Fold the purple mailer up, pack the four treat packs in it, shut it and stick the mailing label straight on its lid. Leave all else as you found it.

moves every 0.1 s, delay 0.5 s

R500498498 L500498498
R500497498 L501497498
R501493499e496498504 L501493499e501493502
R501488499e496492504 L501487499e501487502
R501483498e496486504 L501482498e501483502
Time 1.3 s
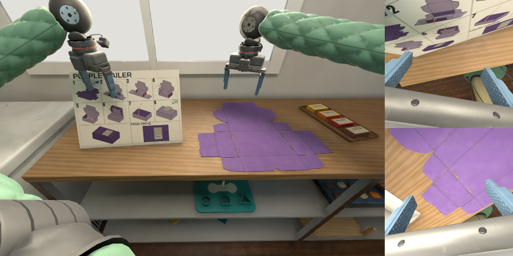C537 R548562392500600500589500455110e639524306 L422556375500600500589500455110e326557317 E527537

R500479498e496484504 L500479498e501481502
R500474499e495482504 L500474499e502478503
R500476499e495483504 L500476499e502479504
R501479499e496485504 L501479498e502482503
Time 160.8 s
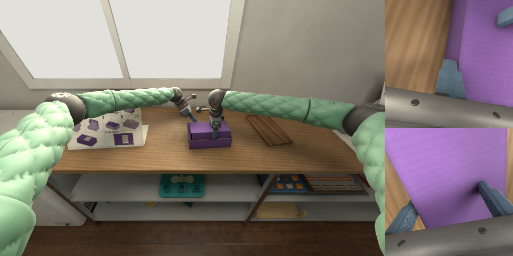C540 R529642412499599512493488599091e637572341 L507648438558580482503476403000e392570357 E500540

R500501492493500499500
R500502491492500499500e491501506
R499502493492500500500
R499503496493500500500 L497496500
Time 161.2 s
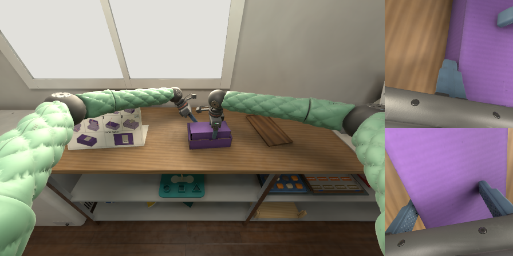C540 R529642411500599511494489599092e637572341 L508648438558580482503476403000e392570357 E500540

R499504497492500499500 L482488506501498501500
R499503497492500499500 L467481511502497504500
L462481507505499509500e493479500
R499501498 L467485499507501514500
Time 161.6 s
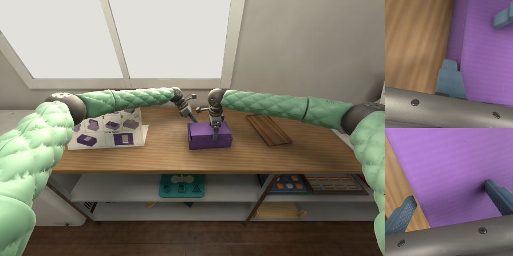C540 R529643409500600501494499600110e636571342 L508649438558579482503476403000e392571357 E500540

L471487493508502517500
L473489489509503517500
L473489484511504516500e492470496
L474489478512505514500e488470493
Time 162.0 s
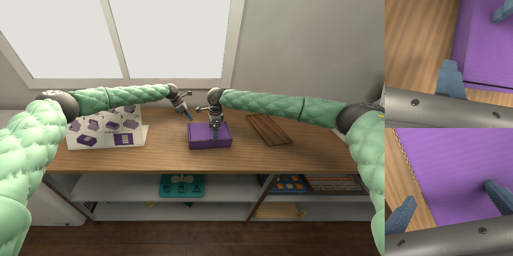C540 R529644409501600493494507600110e634572343 L499644441555582485506479403000e387568356 E500540

L477489473513505513500e487471491
L479490469513505512500e487473490
L479490469513505512500e487475489
L477491470513505512500e488477489
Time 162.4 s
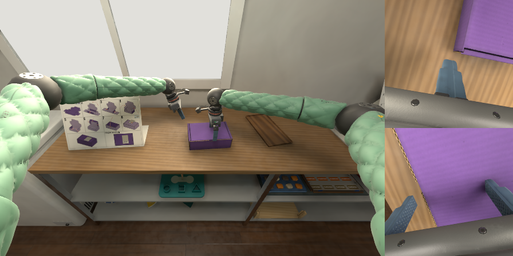C540 R529645409501600493494507600110e634572343 L484639437530595498505496400000e379549353 E500540

L472492471513505509500e483483486
L467493471513504506500e474489480
L459495474513503503500e463498473
L454496477513503500530e455507466
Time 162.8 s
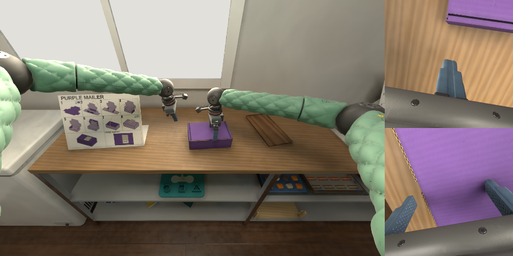C540 R529644409501600493494507600110e634572344 L475634425513598517496517402000e371533347 E500540

L450496480513502498500e453511461
L450498482512502498500e454515458
L449499485511503499500e455517455
L448500488510504498500e459518453
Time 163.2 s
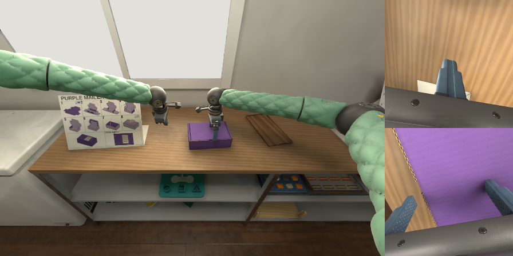C540 R529644409501600493494507600110e634572344 L460632413505593536488536408000e357526336 E500540

L448499491510504498500e461526450
L449500494509504498500e462539447
L446501495509504498500e466540444
L447500495509504498500e475524450
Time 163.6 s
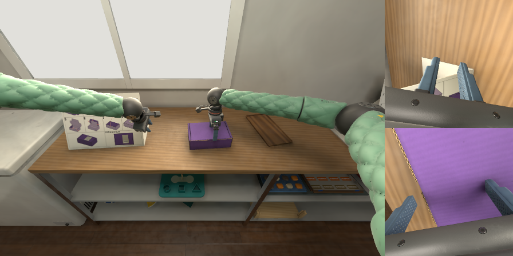C540 R530644409501600493494507600110e634572344 L438631406509585552486553416030e335532316 E500540

L447500495509504498500
L448498496510504498500
L448500495510503498500
L447499495510502498500
